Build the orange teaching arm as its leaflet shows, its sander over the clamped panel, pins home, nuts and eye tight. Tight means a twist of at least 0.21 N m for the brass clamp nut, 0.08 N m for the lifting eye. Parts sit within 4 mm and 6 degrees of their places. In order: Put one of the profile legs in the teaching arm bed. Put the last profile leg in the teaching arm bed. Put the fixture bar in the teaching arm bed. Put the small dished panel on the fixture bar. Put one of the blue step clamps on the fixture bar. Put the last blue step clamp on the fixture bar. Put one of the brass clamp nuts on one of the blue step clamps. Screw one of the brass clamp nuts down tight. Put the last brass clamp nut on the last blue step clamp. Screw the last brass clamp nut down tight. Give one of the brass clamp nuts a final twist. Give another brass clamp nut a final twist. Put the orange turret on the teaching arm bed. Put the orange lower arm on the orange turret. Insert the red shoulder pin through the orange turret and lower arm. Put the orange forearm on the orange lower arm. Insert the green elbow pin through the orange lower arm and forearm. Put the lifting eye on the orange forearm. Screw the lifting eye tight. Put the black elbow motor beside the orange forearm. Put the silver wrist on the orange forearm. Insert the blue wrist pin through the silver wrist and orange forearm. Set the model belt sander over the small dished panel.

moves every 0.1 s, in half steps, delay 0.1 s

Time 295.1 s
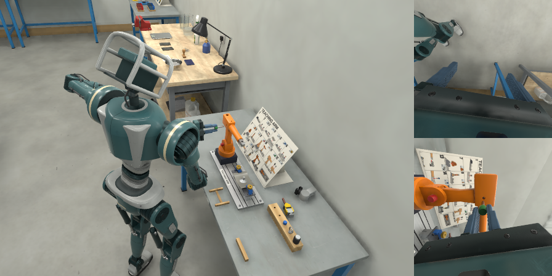C538 R524736569595501531493403525017e499751484 L404764594500600500485500599110e335683580

hold
hold
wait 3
R503500500499500499500
R507498502499498499500
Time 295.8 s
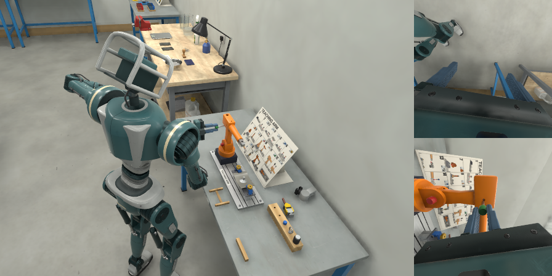C538 R524736569595501531493403525017e500751484 L404764594500600500485500599110e335683580

R508496503
R508498503
R511498503
R511500503
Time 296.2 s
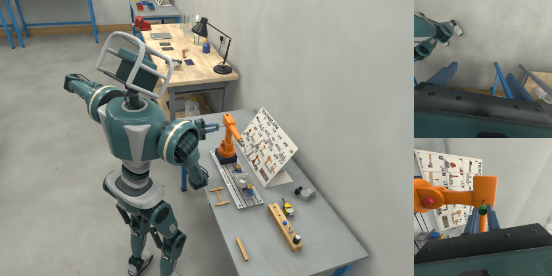C538 R526736570595501532492404525017e501751484 L404764594500600500485500599110e335683580

R511500503
R510500505
R510500505
R511500503
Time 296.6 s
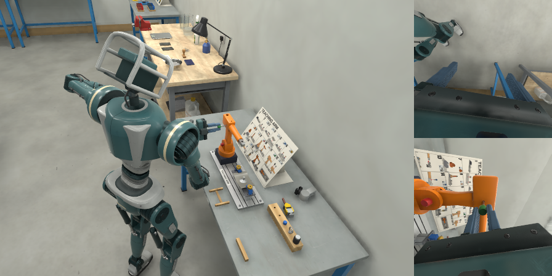C538 R528736571595501532492404525017e502751484 L404764594500600500485500599110e335683580

R511500503
R510500502
R508500503
R508500503
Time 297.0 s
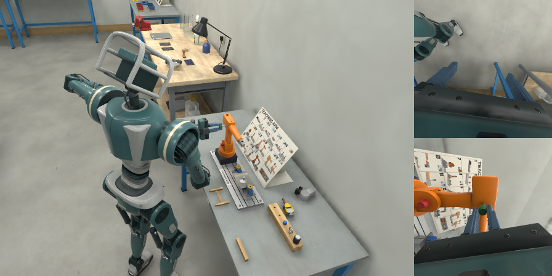C538 R530736571595501532492404525017e503751484 L404764594500600500485500599110e335683580

R511500503
R511500503
R511500503
R511500503
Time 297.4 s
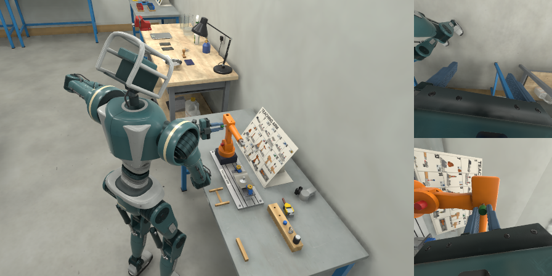C538 R532736572595501532492404525017e504750484 L404764594500600500485500599110e335683580

R511500503
R511500503
R511500503
R510500505
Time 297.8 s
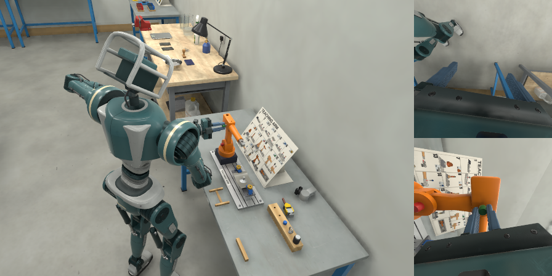C538 R535736573595501532492404525017e504750485 L404764594500600500485500599110e335683580

R508500503
R508500503
R508500503
hold
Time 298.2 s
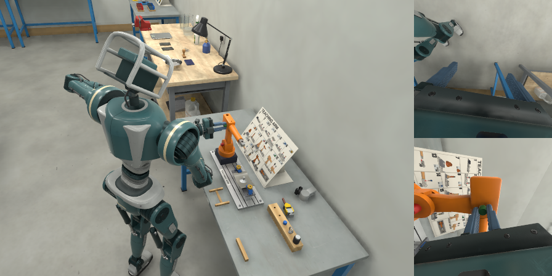C538 R536736573595501532492404525017e505750485 L404764594500600500485500599110e335683580

hold
hold
R503500500500500500517
hold
hold
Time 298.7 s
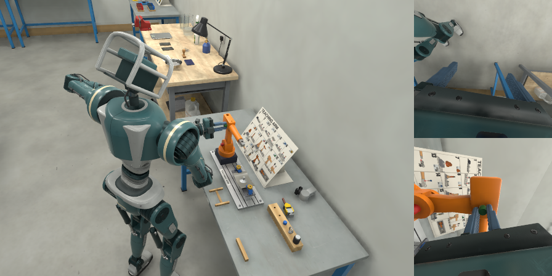C538 R537736574595501532492404525018e505749485 L404764594500600500485500599110e335683580

hold
hold
hold
R492500497
R476500492
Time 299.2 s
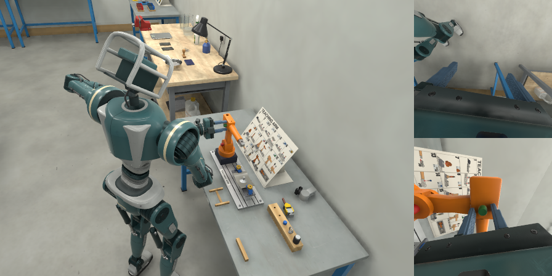C538 R537736574595501532492404525034e506749485 L404764594500600500485500599110e335683580

R457502478500500500494e488508487
R443508454500500503500e484514471
R458516427498500510500
R494524404497500520500
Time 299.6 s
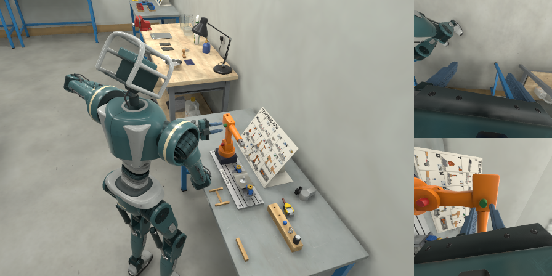C538 R529736569595502532493404525028e503751482 L404764594500600500485500599110e335683580

R533532392495502530500
R558534393495502535500e528502396
R572536399493502537500e537490399
R576534403493502537500e538482401
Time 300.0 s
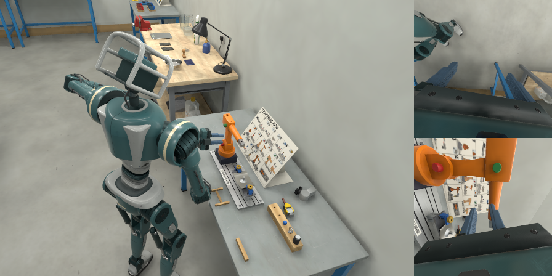C538 R533742548592521532512405528028e505754462 L404764594500600500485500599110e335683580

R576536403493504539500e535474403
R575534402493504539500e537466405
R574534403492504538500e537458405
R574534403492504538500e532450406
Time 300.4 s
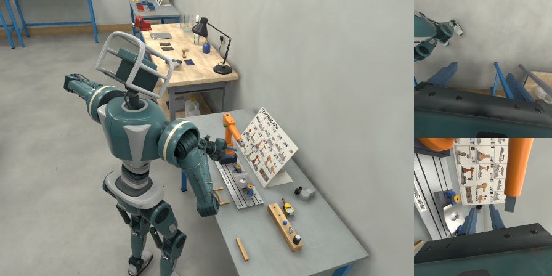C538 R551751525582550528541415533028e515746436 L404764594500600500485500599110e335683580

R574534403492504538500e528442410
R574534403492504538500e524438414
R572532404492504538500e518438426
R572530404490506539500e513444441
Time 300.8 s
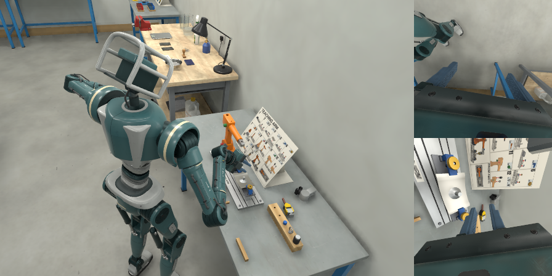C538 R564757507568569523560429536028e519737422 L404764594500600500485500599110e335683580

R571530403489506538500e508450454
R572530402490506537500e510458463
R572530402490506537500e515464475
R571530403489506538500e524468488
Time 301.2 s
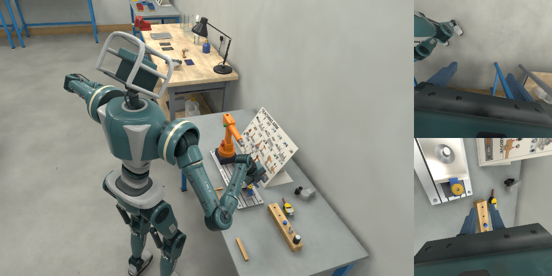C538 R579763486547587516578451538028e521726411 L404764594500600500485500599110e335683580

R569530402489506538500e533468500
R569528402489508538500e542466507
R569530402489508535500
R571532403488506534500
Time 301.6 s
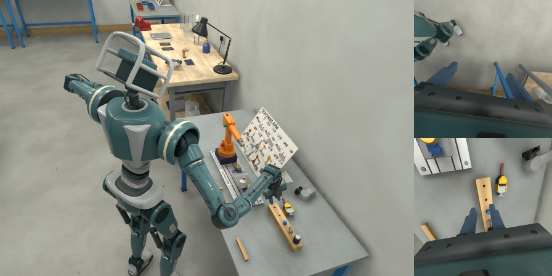C538 R594770466522597507590477536028e528719410 L404764594500600500485500599110e335683580

R566536410491504528500
R559538420492504518500
R543538440495504510500
R525534465
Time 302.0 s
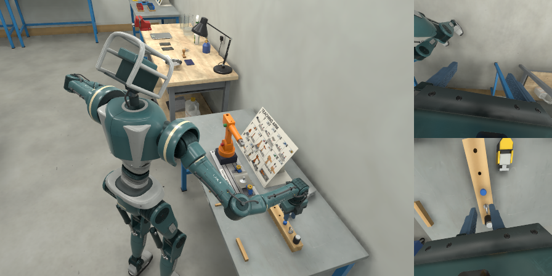C538 R608777447502600501594498534028e539713417 L404764594500600500485500599110e335683580

R513526485497500500500
R503516494
hold
hold
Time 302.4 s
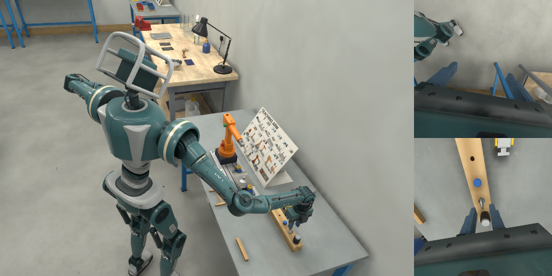C538 R611782443500600500594500534028e541714420 L404764594500600500485500599110e335683580

hold
hold
R499514501
R497528500500502500500
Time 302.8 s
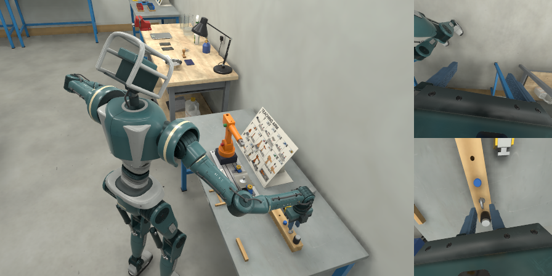C538 R611782443500600500594500533028e541714420 L404764594500600500485500599110e335683580

R497540500
R497544500500502500500
R499538501
R500524500
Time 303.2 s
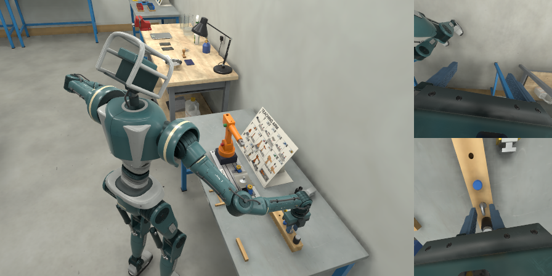C538 R610791443500600500595500532028e540717423 L404764594500600500485500599110e335683580

R500512500
hold
hold
R500498500500500500471
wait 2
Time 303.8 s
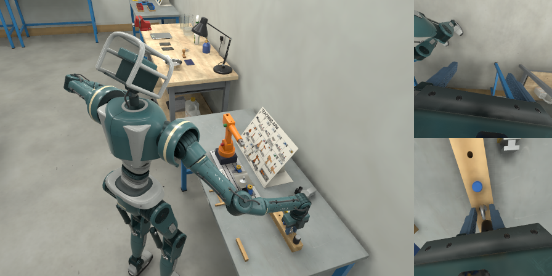C538 R610793443500600500595500532028e540719424 L404764594500600500485500599110e335683580

hold
hold
hold
hold
hold
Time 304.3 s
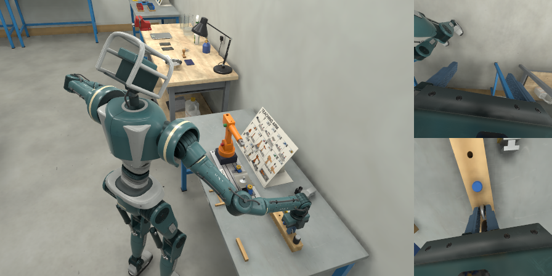C538 R610793443500600500595500532010e540719424 L404764594500600500485500599110e335683580

hold
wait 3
R500488500
R499472501
R497452508500498500500
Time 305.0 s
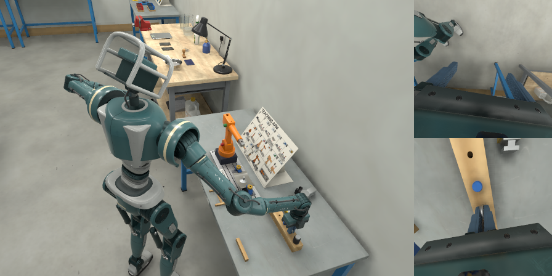C538 R611791443500600500595500532006e540718423 L404764594500600500485500599110e335683580

R490440518500494500500
R479428542500480500500e499468470
R467422561500464503500
R460424574500450503500
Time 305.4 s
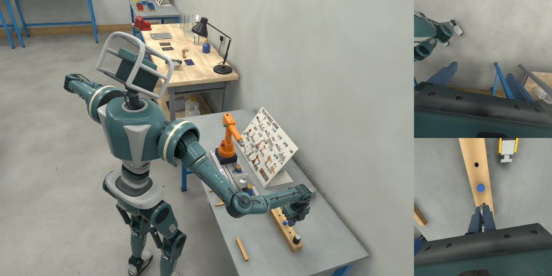C538 R608780447501600500592499538006e540714418 L404764594500600500485500599110e335683580

R458430578500440500500
R457436579500436500500
R458438578501434501500
R458440581500434503500
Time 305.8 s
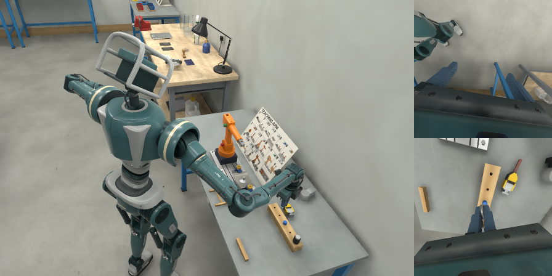C538 R600765463501600499570500571006e541708416 L404764594500600500485500599110e335683580

R458442581499434501500
R459442579500434500500
R458440578501434501500
R458442581501436501500
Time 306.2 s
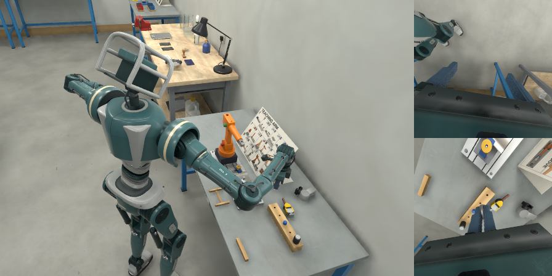C538 R591753479500600499529501596006e547701419 L404764594500600500485500599110e335683580

R457444582501436501500
R456448585500436500500e525518562
R456450585500436500500e526510566
R455454586500436500500e526498566
